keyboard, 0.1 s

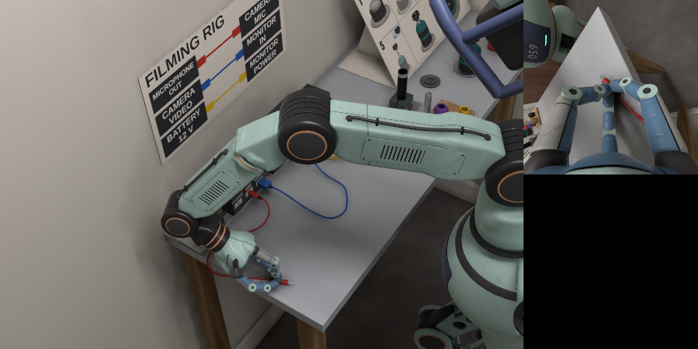R -89 1295 912, 69 70 -18, -68 71 18, 1, tips 0 -6 142, 10 1 144, -10 1 144. Base. Camera 1309, -7 73 68, 100 9 0

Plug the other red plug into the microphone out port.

> r4 z24
